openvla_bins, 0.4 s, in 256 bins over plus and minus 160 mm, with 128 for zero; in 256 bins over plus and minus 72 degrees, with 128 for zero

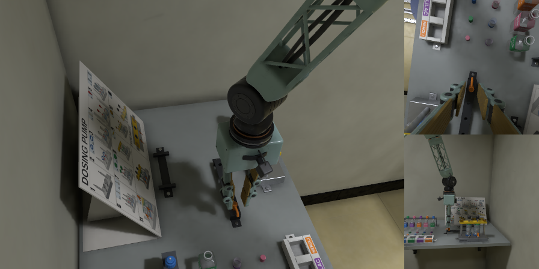R 88 158 952, -4 68 73, -97 15 -20, 31. Base. Camera 885, 4 -68 -73

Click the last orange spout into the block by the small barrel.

127 142 144 128 125 124 45 128 128 128
